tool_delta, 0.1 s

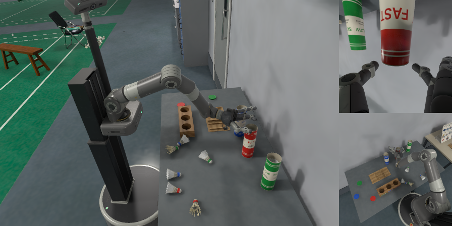R 395 887 1031, 87 10 -49, 49 -2 87, 90, tips 0 -58 176, 30 119 162, 0 56 178, -30 125 157. Base. Camera 1133, -6 59 80, 100 9 0

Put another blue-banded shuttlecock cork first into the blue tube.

R496500500500499501501t500500500i500504496m500500500r500499500 B500500500
